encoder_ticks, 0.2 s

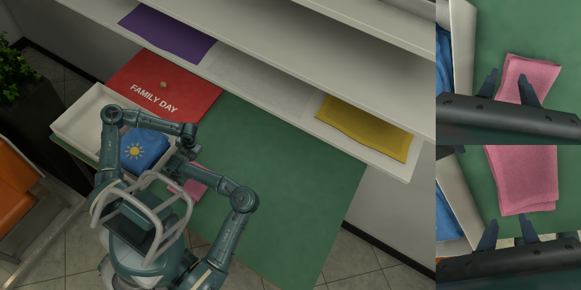R joints 111 -10 -99 96 -75 68 -85, 298 164 118, 5 14 -99, 16 -98 -13, 39. L joints 105 50 -105 111 97 -85 -110, 427 211 99, 0 3 -100, 18 -98 -3, 39. Torso joints 312. Base. Camera -39 -295 1420, 40 29 -87, 67 -74 5
3314,1929,918,3144,1195,2825,1083,39,3246,2611,851,3309,3157,1083,799,39,312,0,0,2048

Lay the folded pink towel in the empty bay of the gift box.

3314,1931,920,3145,1198,2833,1086,39,3247,2610,852,3308,3159,1082,800,39,312,0,0,2048
